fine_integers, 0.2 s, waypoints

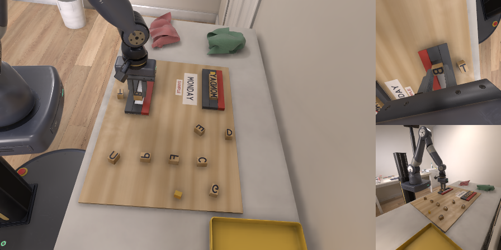R 402 83 59, 1 0 -100, -98 18 0, 27. Camera 414 -495 647, 17 59 -79, 98 -15 10
40191,8347,5918,-20097,24061,-2,2698

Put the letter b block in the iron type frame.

40219,8023,5409,-20092,24062,-13,1949
